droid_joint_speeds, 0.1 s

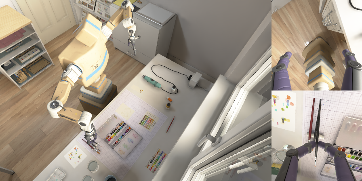R joints 125 74 -124 89 -84 0 21, 352 -577 83, 7 -13 -99, 14 98 -11, 2, tips 0 -9 146, 0 9 146. L joints 150 58 -125 141 -79 29 -53, 264 344 176, 0 0 -100, 77 -64 0, 126, tips 0 75 146, 0 -74 147. Torso joints 394. Base. Camera 775 -842 1406, -19 51 -84, 92 39 2

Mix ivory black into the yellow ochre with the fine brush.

[0.12, -0.21, -0.22, -0.11, 0.00, -0.17, -0.66, 1.00, 0.000, 0.000, 0.000, 0.000, 0.000, 0.000, 0.00, 0.00, 0.00, 0.00, 0.00, 0.00, 0.00, 0.00, 0.000, 0.000, 0.000, 0.000, 0.000, 0.000, 0.000, 0.000, 0.000, 0.00]
